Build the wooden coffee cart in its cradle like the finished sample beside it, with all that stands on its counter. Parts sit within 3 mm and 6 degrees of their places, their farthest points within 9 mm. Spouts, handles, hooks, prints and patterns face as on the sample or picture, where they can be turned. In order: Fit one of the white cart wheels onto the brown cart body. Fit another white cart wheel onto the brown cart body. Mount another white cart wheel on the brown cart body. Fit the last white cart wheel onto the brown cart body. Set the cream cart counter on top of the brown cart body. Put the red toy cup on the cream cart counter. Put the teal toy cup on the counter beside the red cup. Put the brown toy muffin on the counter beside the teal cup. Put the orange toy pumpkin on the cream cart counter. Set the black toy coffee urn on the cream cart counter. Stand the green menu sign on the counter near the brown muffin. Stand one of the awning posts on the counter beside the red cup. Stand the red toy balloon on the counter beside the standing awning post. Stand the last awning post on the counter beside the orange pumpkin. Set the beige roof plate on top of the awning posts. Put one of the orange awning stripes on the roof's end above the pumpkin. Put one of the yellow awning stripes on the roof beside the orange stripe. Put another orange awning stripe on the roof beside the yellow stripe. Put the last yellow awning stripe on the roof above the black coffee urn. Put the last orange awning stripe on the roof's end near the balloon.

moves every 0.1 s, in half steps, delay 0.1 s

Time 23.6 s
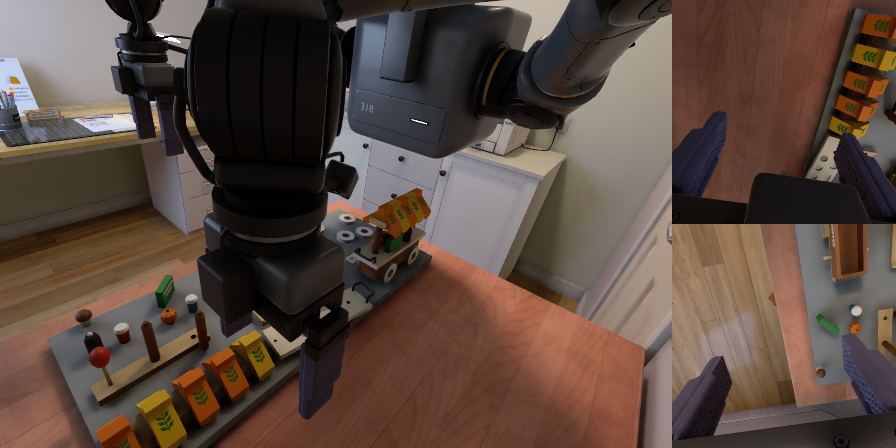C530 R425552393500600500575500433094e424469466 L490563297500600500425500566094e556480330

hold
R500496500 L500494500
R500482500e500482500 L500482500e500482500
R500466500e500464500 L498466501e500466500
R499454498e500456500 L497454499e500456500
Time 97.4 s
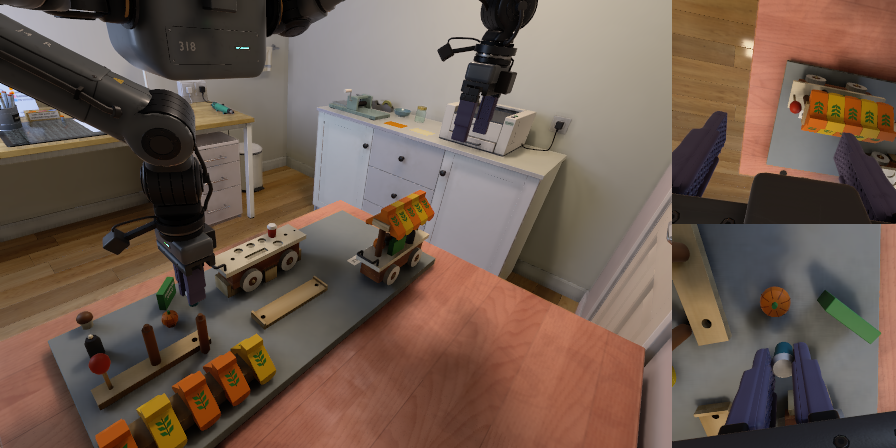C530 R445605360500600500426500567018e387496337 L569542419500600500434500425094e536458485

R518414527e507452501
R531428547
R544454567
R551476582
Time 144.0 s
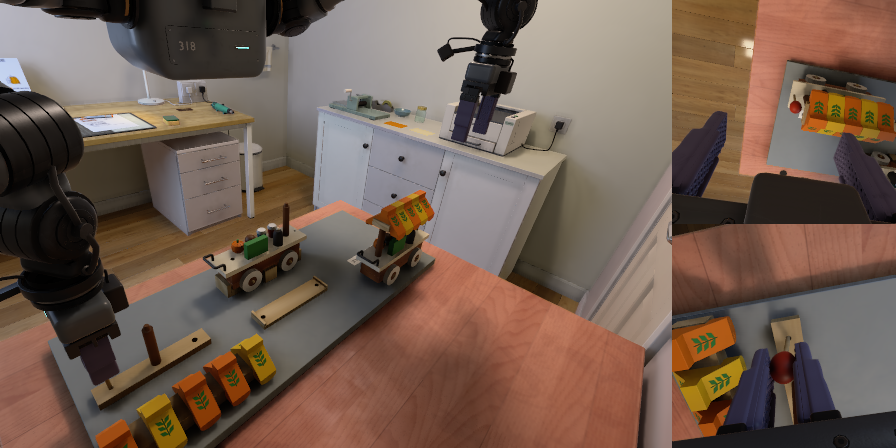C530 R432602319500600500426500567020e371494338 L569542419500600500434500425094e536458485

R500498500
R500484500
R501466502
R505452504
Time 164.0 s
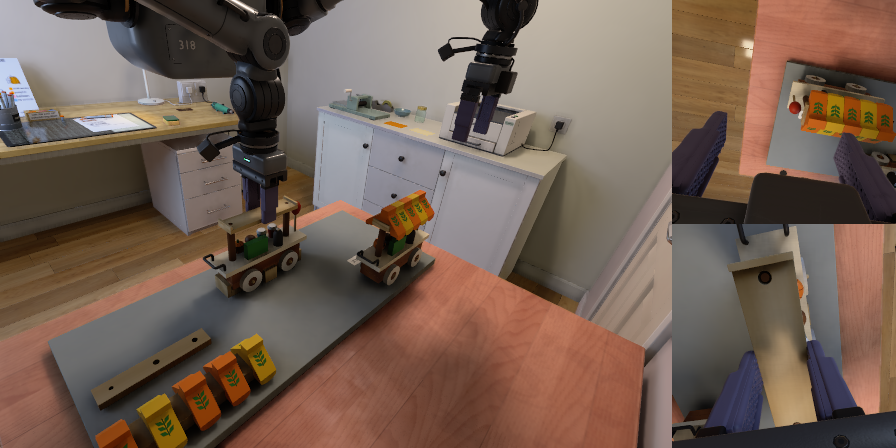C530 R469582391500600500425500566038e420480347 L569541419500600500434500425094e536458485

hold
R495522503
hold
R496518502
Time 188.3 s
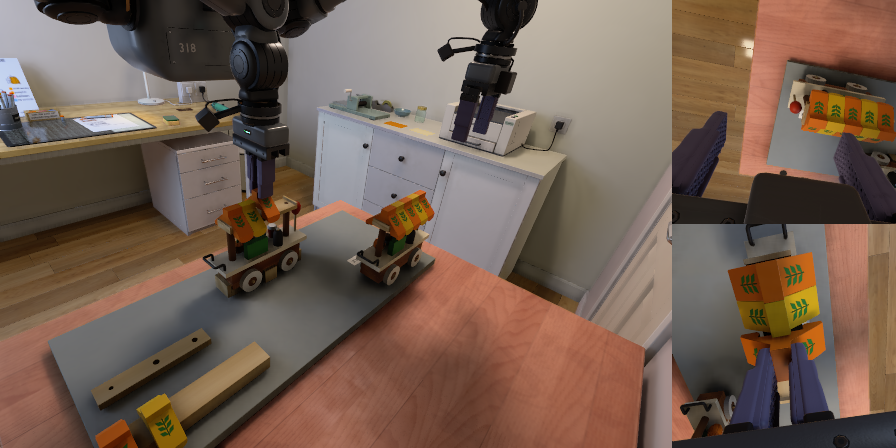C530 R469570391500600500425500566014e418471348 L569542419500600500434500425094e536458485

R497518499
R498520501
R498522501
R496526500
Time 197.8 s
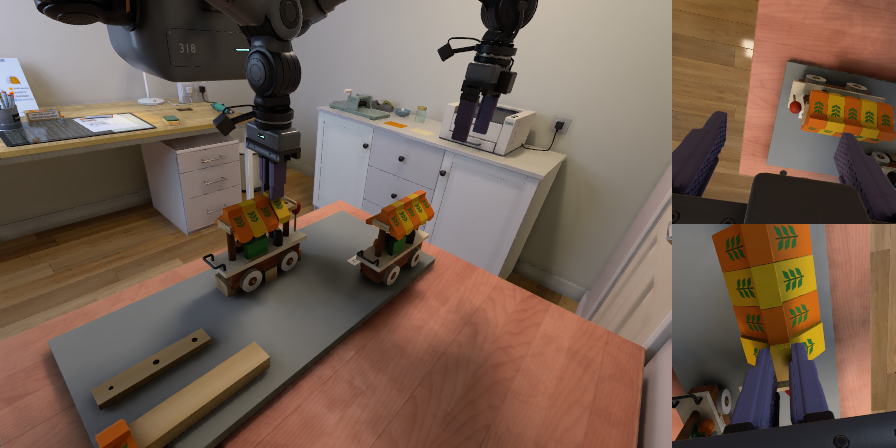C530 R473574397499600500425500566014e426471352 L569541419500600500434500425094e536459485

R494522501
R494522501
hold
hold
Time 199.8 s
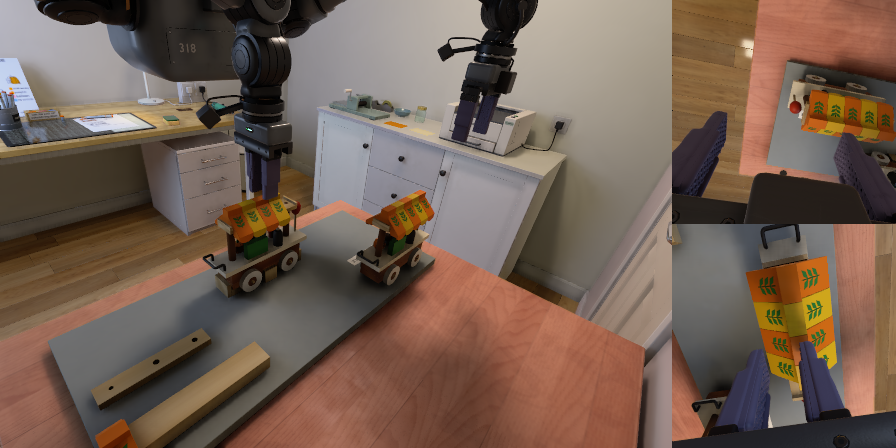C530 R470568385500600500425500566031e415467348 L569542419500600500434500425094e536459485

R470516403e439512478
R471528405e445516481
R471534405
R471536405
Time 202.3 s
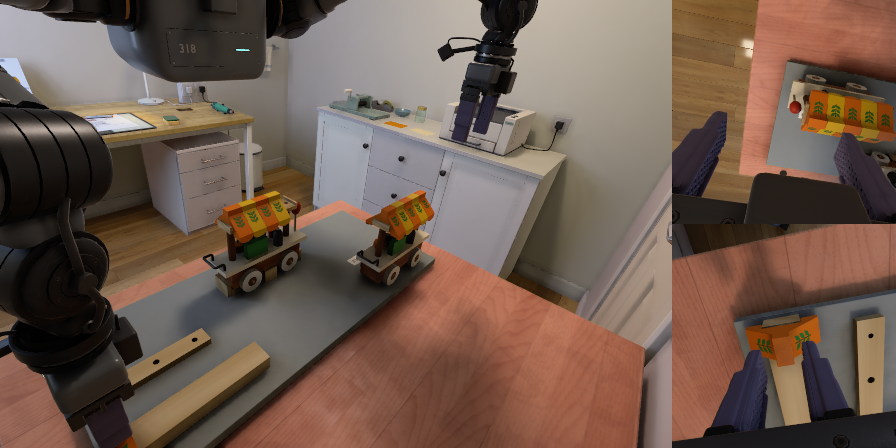C530 R445600301499600500426499567031e391496337 L569542419500600500434500425094e536459485

R503522501
R500506500
hold
R499500498500500500468
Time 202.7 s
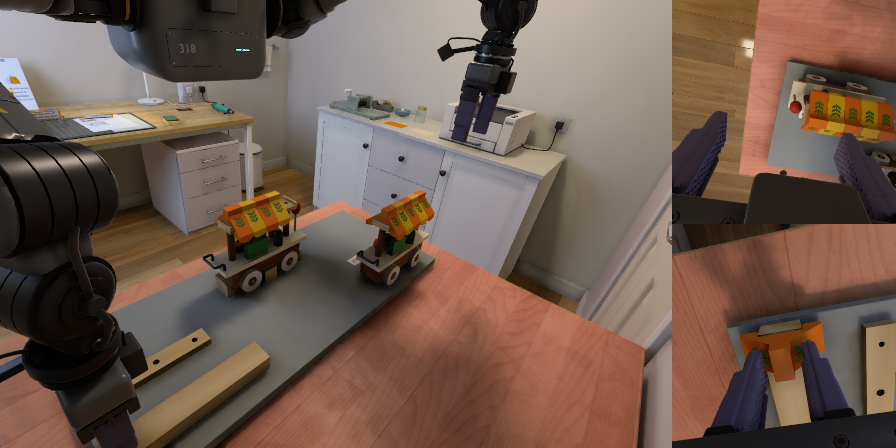C530 R445605301500600500426500567031e392498337 L569542419500600500434500425094e536459485

R500500500
hold
hold
hold
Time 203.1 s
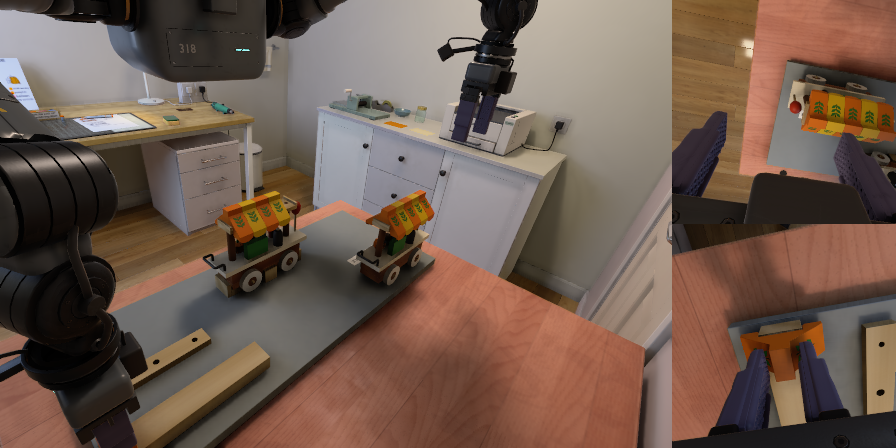C530 R445605301500600500426500567015e392498337 L569542419500600500434500425094e536459485

hold
R500496500
R500480500
R500460504
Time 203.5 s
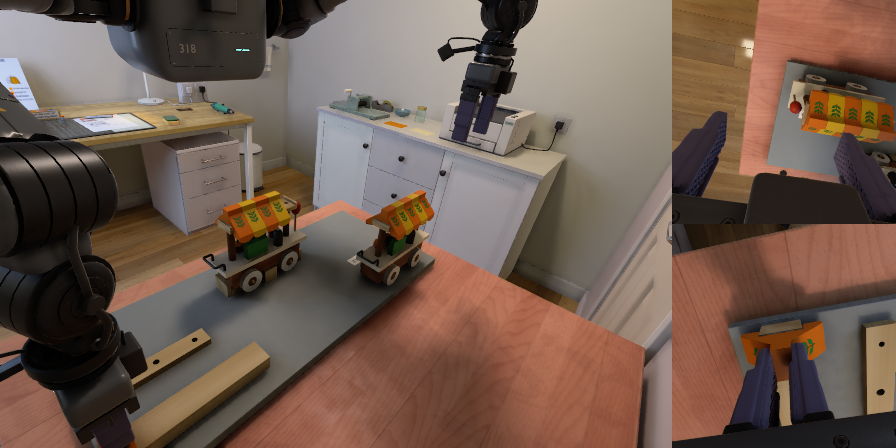C530 R445605301500600500426500567014e392498337 L569542419500600500434500425094e536459485

R508442523
R516432548
R525436570
R529446582e492468502
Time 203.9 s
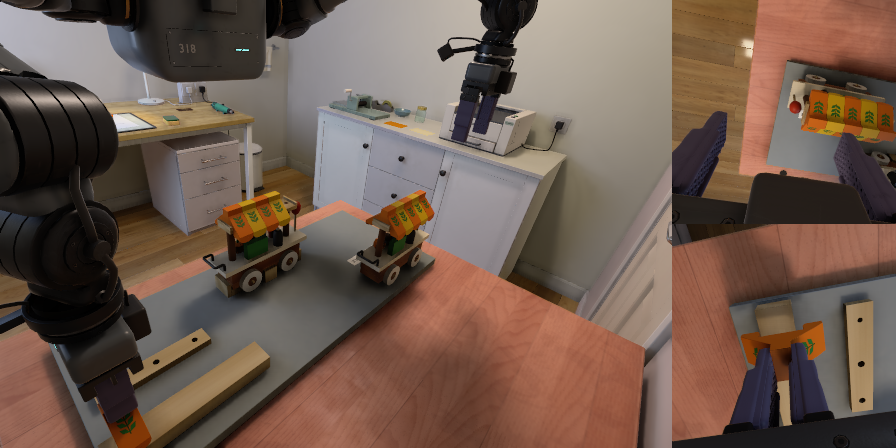C530 R448591308500600499426501567014e386491337 L569542419500600500434500425094e536459485

R530452588
R531450590
R531450590
R533450589e516460505
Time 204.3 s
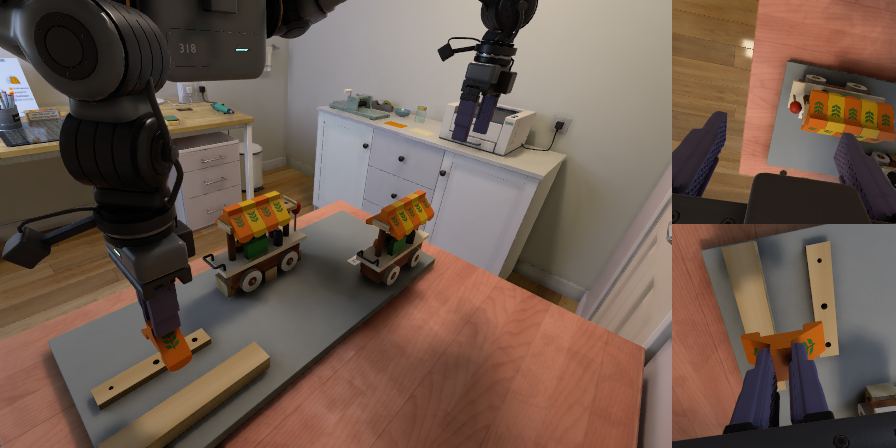C530 R453582325500600499426501567014e386486337 L569542419500600500434500425094e536459485

R531450590e527450509
R531450590e533446512
R531452590e536454513
R531450590e537460515
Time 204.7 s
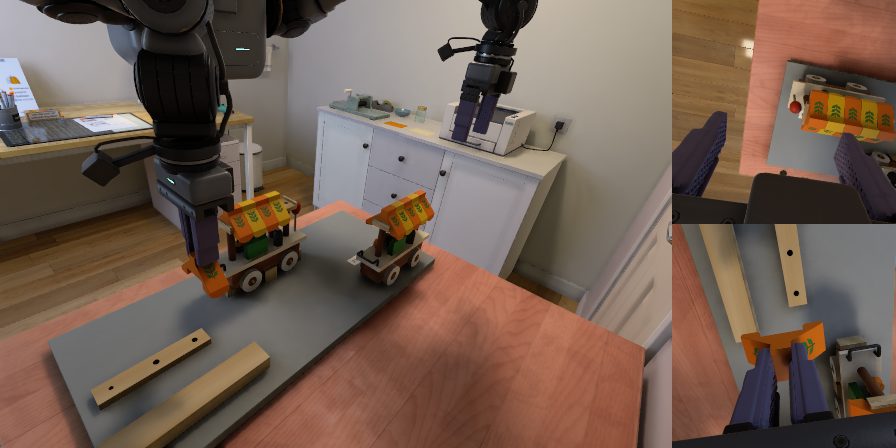C530 R461569348500600499426501567014e393474340 L569542419500600500434500425094e536458485

R530450588e542452521
R531452590e546452523
R533466593e555468523
R535482597503498501500e561482522
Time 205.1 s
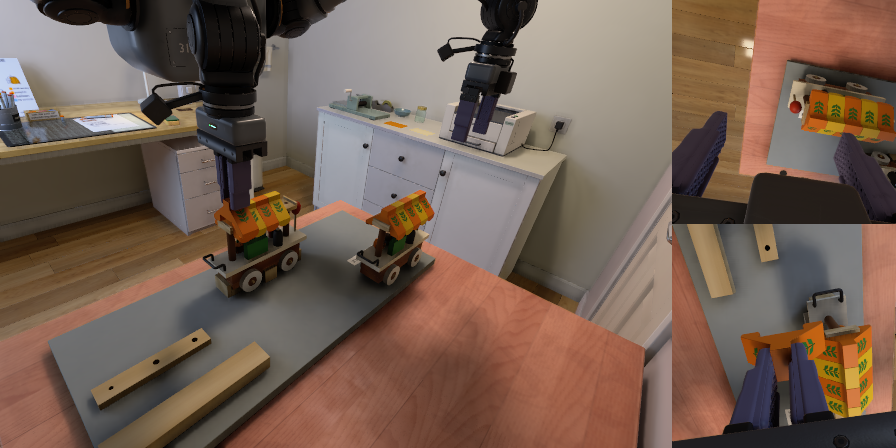C530 R466560365500600499426501567014e400467344 L569542419500600500434500425094e536459485

R536492601e567488524
R536498601
R534500600
R531504594
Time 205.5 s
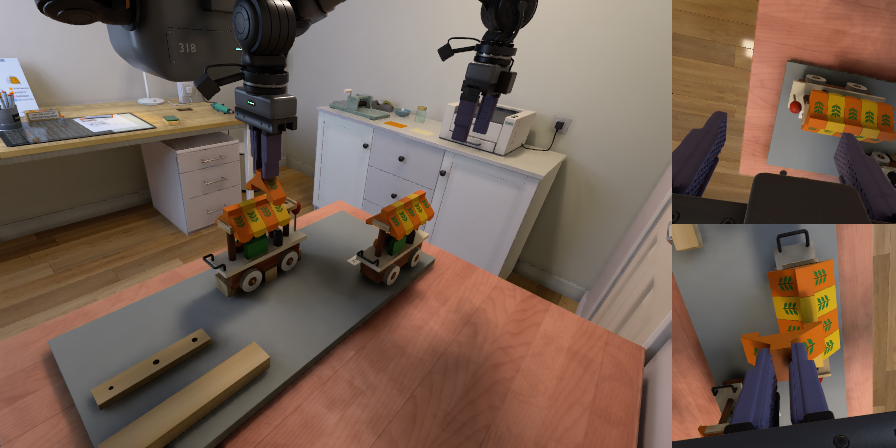C530 R474557387500600500425500566014e415464350 L569542419500600500434500425094e536458485

R523524569
R513544538
R506550515e526524507
R504544503499500498500
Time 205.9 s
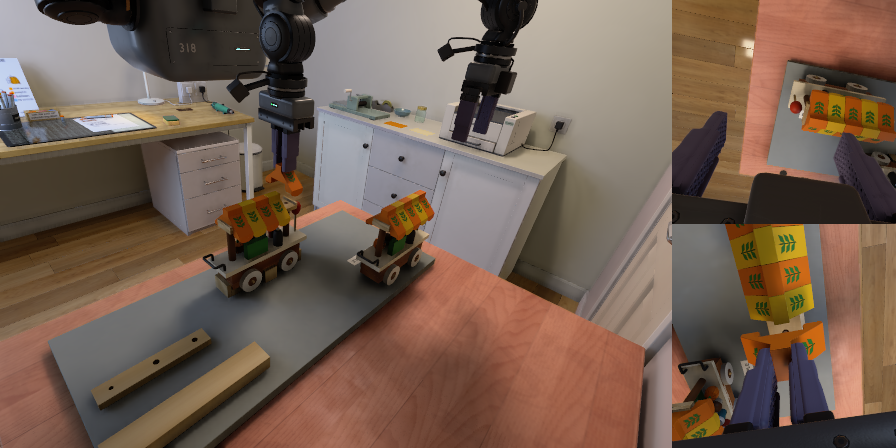C530 R478562402500600500425499566014e428467355 L569542419500600500434500425094e536459485

R502526499
hold
hold
hold
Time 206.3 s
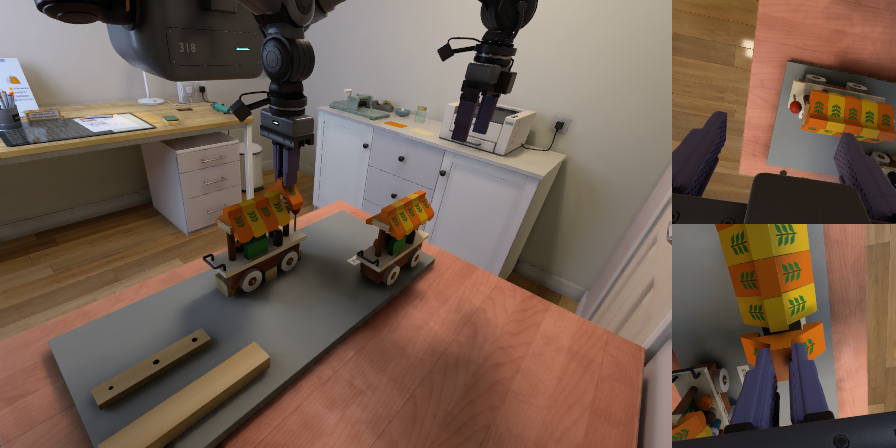C530 R479568403500600500425500566014e430470356 L569542419500600500434500425094e536458485

R498506496
R497512495499498503500
R495512496
R496508497
R497508499
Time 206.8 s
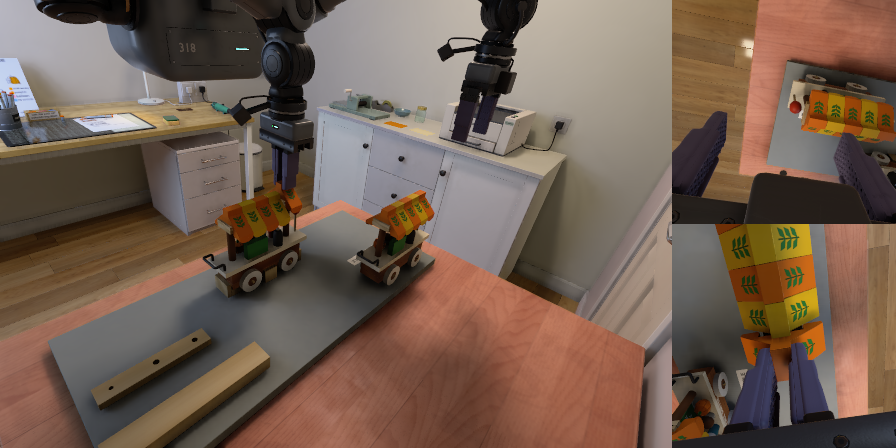C530 R478570402499600500425500566014e430471356 L569542419500600500434500425094e536458485

R499512498
R499514498
R499514498
R498516501
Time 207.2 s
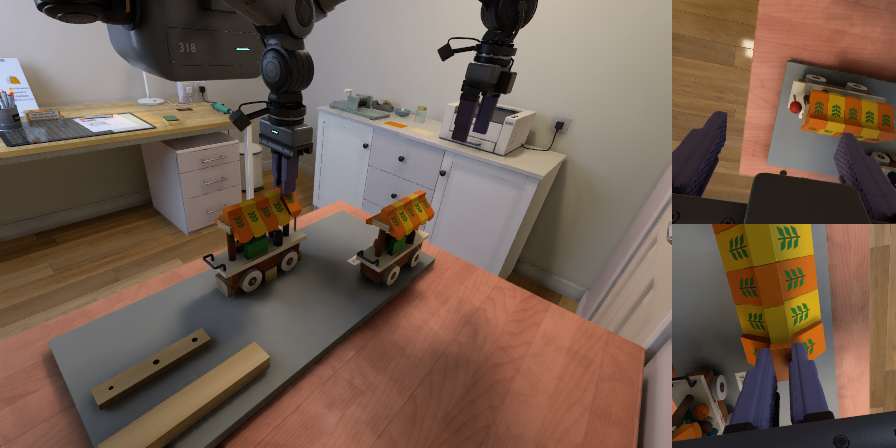C530 R478572402499600500425500566014e431472355 L569542419500600500434500425094e536458485

R498522501
R496524502
R496522502
R496520500
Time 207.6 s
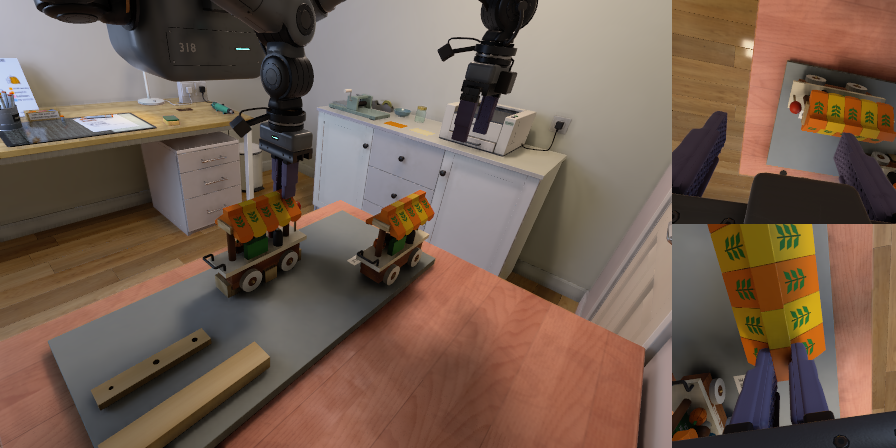C530 R478575402499600500425500566014e432474355 L569541419500600500434500425094e536458485

hold
hold
hold
R498510501
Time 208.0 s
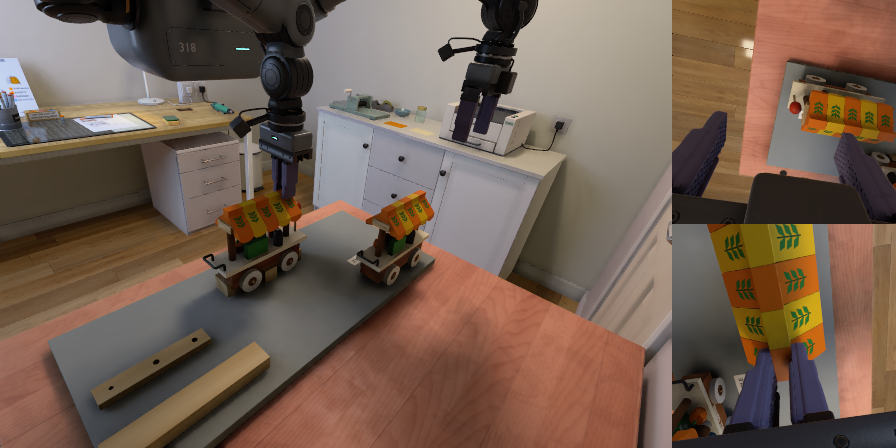C530 R478575402500600500425500566014e431474355 L569542419500600500434500425094e536459485

R500502500500500500512
hold
R500502500
hold
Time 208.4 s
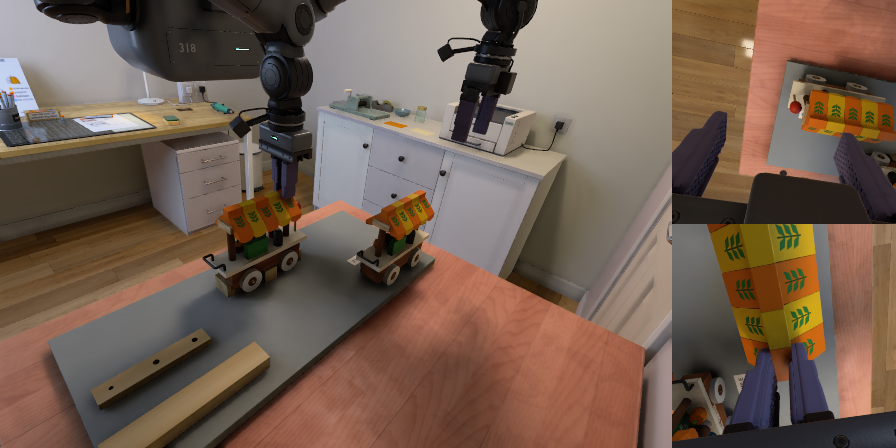C530 R478575402500600500425500566014e431474355 L569542419500600500434500425094e536459485

hold
hold
R500496500
R500482500
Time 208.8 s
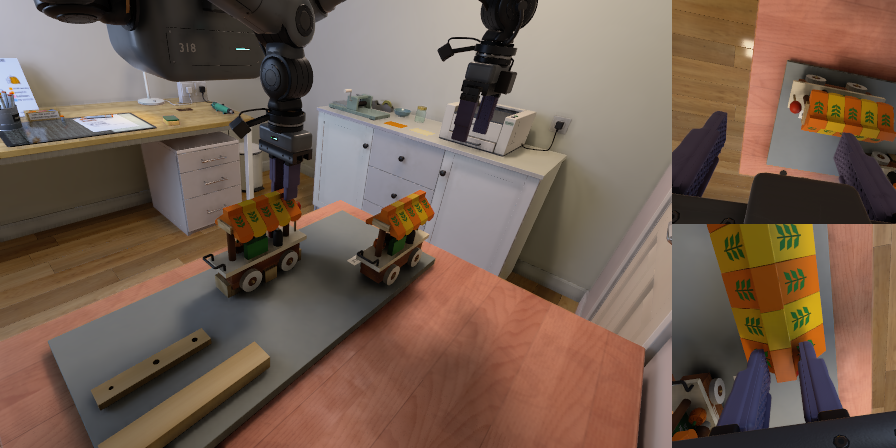C530 R478575402500600500425500566026e431474355 L569541419500600500434500425094e536458485

R499466498500500500540
R498450496498500501540e486464503
R495436496500500500540e479456504
R494420492500500500539e468446503
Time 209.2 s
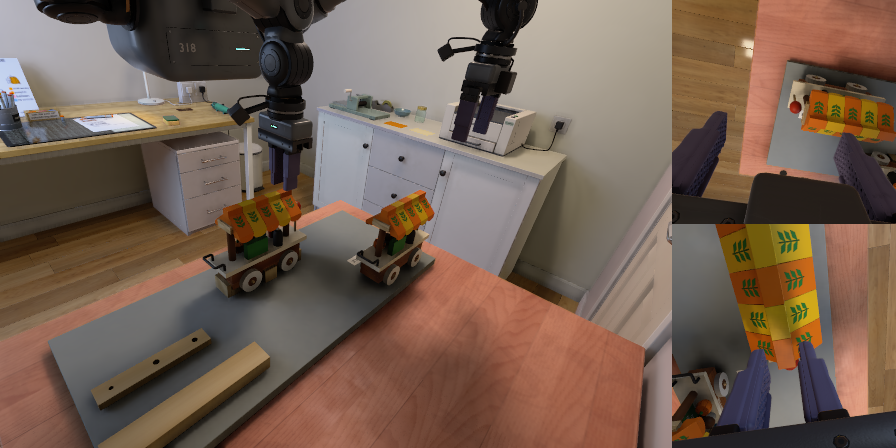C530 R478568402499600500425500566031e429470355 L569542419500600500434500425094e536459485

R491412487e461426511
R490426489e464436514
R494448492e474462507
R496476497
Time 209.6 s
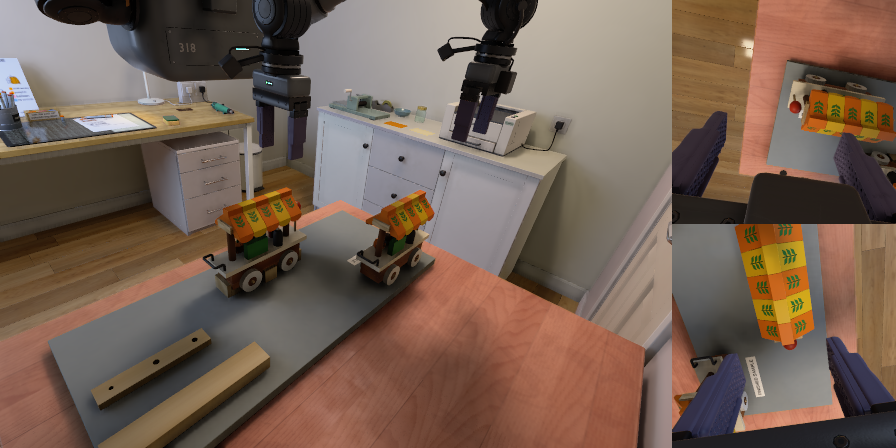C530 R476551399500600499425500566070e421456357 L569541419500600500434500425094e536458485

R498492501501500502500
hold
hold
hold
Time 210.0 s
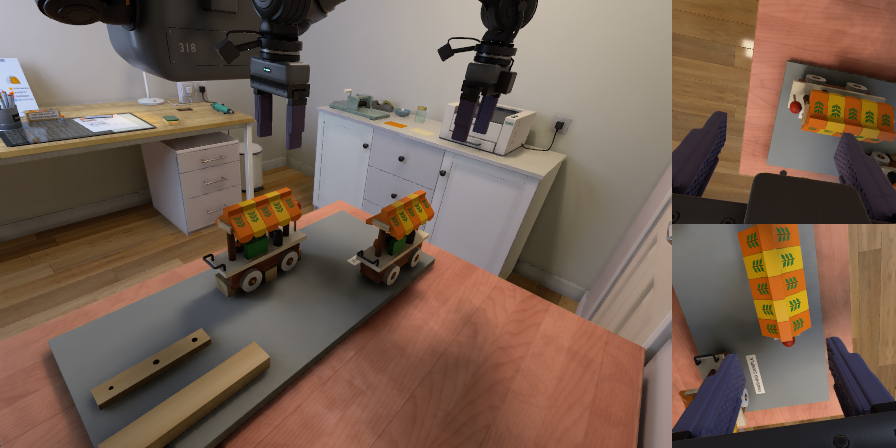C530 R476547399499600500425499566070e420454357 L569542419500600500434500425094e536458485

hold
R500502500
hold
R500502500
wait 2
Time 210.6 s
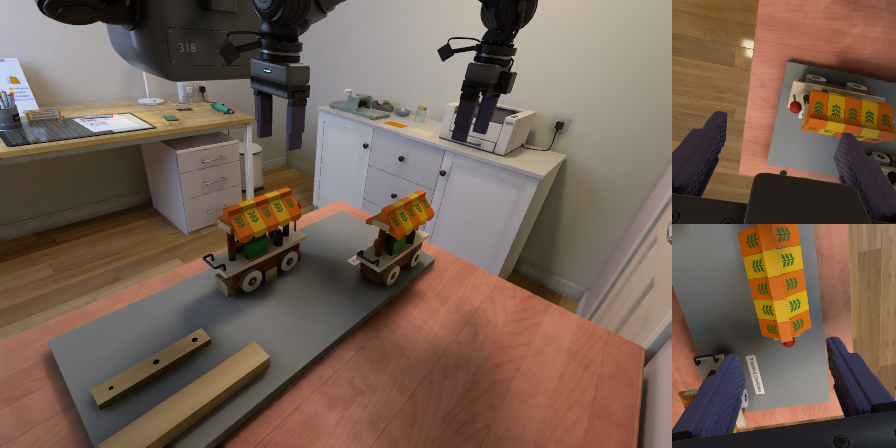C530 R476548399499600500425499566070e420454357 L569542419500600500434500425094e536458485

hold
hold
hold
hold
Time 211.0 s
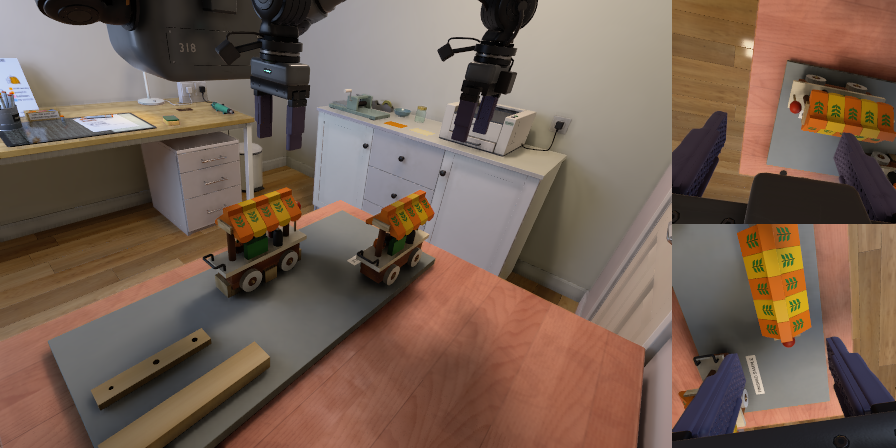C530 R476548399499600500425499566070e420454357 L569542419500600500434500425094e536458485

done
